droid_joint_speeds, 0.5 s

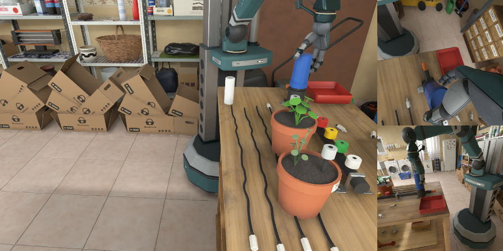R joints -1 34 69 78 -99, 625 -28 995, 10 -59 -80, -14 79 -60, 78, tips 15 0 124, 21 93 125, 4 93 125. Torso joints 526. Base. Camera 1338 -657 1249, -83 25 -50, 29 96 -1

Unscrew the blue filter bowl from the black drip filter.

[0.10, 0.21, -0.35, 0.13, 2.02, 0.19, 0.000, 0.000, 0.000, 0.000, 0.000, 0.000, 0.000, 0.000, 0.000, 0.000, 0.000, 0.000, 0.000]
